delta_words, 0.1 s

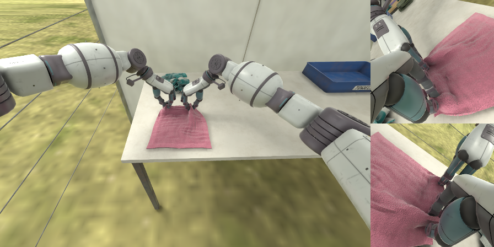R 36 511 622, 0 100 5, -100 -1 4, 1, tips 23 51 151, 31 74 154, 6 71 154. L -103 494 621, 0 100 8, -100 -1 3, 0, tips 22 -52 151, 30 -72 155, 6 -63 151. Base. Head 0 46. Camera 544, 0 72 70, 100 0 0

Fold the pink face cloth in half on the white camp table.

R up 10 near 4 tipaway 2 close 1t501518493i499485495m500495498 L up 1 near 1 tipaway 1t502483493i499518493m500501500 B500500500 E500500
